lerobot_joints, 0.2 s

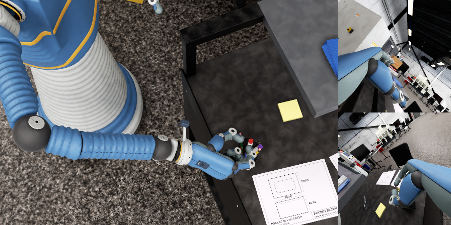R joints 108 52 43 87 -22 11 31, 915 -374 1159, 50 75 -43, 80 -59 -11, 5, tips 30 53 177, 32 98 179, 11 70 119, -18 65 107. L joints 147 -9 51 141 49 107 52, 566 -8 1434, 87 -48 -9, -48 -82 -31, 154, tips 26 17 196, 37 -167 199, 7 -168 200, -22 -169 194. Torso joints 422. Camera 941 -1048 2986, -16 36 -92, 96 29 -5
{"right_j1.pos": 108.4, "right_j2.pos": 51.9, "right_j3.pos": 42.6, "right_j4.pos": 86.6, "right_j5.pos": -22.2, "right_j6.pos": 11.5, "right_j7.pos": 31.0, "right_grip.pos": 3, "right_thumb_x.pos": 29.7, "right_thumb_y.pos": 52.9, "right_thumb_z.pos": 176.5, "right_index_x.pos": 31.9, "right_index_y.pos": 97.5, "right_index_z.pos": 179.0, "right_middle_x.pos": 11.0, "right_middle_y.pos": 70.1, "right_middle_z.pos": 119.4, "right_ring_x.pos": -18.2, "right_ring_y.pos": 64.7, "right_ring_z.pos": 106.5, "left_j1.pos": 146.7, "left_j2.pos": -9.1, "left_j3.pos": 51.0, "left_j4.pos": 141.1, "left_j5.pos": 49.1, "left_j6.pos": 106.6, "left_j7.pos": 52.0, "left_grip.pos": 100, "left_thumb_x.pos": 26.4, "left_thumb_y.pos": 17.3, "left_thumb_z.pos": 196.4, "left_index_x.pos": 37.1, "left_index_y.pos": -167.0, "left_index_z.pos": 198.5, "left_middle_x.pos": 7.0, "left_middle_y.pos": -167.6, "left_middle_z.pos": 199.6, "left_ring_x.pos": -22.1, "left_ring_y.pos": -168.6, "left_ring_z.pos": 193.7, "t1.pos": 421.6}

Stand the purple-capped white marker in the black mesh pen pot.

{"right_j1.pos": 119.6, "right_j2.pos": 56.6, "right_j3.pos": 33.2, "right_j4.pos": 97.3, "right_j5.pos": -19.3, "right_j6.pos": 13.5, "right_j7.pos": 28.2, "right_grip.pos": 3, "right_thumb_x.pos": 29.9, "right_thumb_y.pos": 52.7, "right_thumb_z.pos": 176.6, "right_index_x.pos": 31.9, "right_index_y.pos": 97.4, "right_index_z.pos": 178.9, "right_middle_x.pos": 10.9, "right_middle_y.pos": 69.8, "right_middle_z.pos": 118.8, "right_ring_x.pos": -18.3, "right_ring_y.pos": 64.7, "right_ring_z.pos": 106.2, "left_j1.pos": 146.7, "left_j2.pos": -9.1, "left_j3.pos": 51.1, "left_j4.pos": 141.1, "left_j5.pos": 49.2, "left_j6.pos": 106.5, "left_j7.pos": 51.9, "left_grip.pos": 100, "left_thumb_x.pos": 26.4, "left_thumb_y.pos": 17.3, "left_thumb_z.pos": 196.4, "left_index_x.pos": 37.1, "left_index_y.pos": -167.0, "left_index_z.pos": 198.5, "left_middle_x.pos": 7.0, "left_middle_y.pos": -167.6, "left_middle_z.pos": 199.6, "left_ring_x.pos": -22.1, "left_ring_y.pos": -168.6, "left_ring_z.pos": 193.7, "t1.pos": 421.5}
